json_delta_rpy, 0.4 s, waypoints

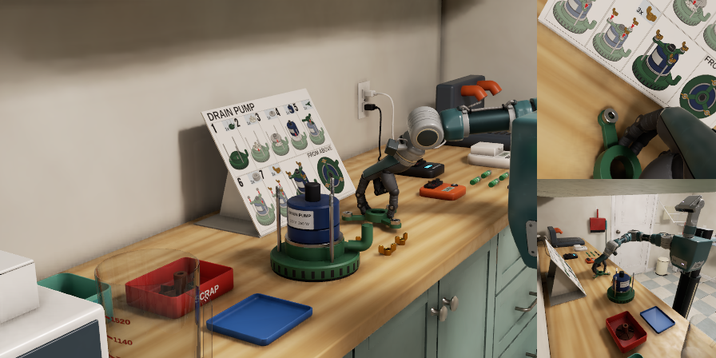R 573 -305 32, 0 1 -100, 100 -3 0, 48, tips 15 16 124, 23 79 125, 6 79 125, -9 41 58, -21 40 52. Camera -275 1090 523, 62 -74 -25, -77 -63 -3

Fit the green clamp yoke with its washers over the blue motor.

{"arm": {"position": {"x": -3.4, "y": 22.6, "z": 90.2}, "rotation": {"roll": 0.0, "pitch": -0.1, "yaw": 0.0}, "grip": 0.34, "thumb": {"thumb_x": 2.2, "thumb_y": 25.2, "thumb_z": -5.2}, "index": {"index_x": -0.9, "index_y": -14.3, "index_z": -2.3}, "middle": {"middle_x": -0.5, "middle_y": -12.4, "middle_z": -3.1}, "ring": {"ring_x": -0.7, "ring_y": 2.6, "ring_z": -2.3}, "little": {"little_x": -0.3, "little_y": 1.8, "little_z": -1.7}}}
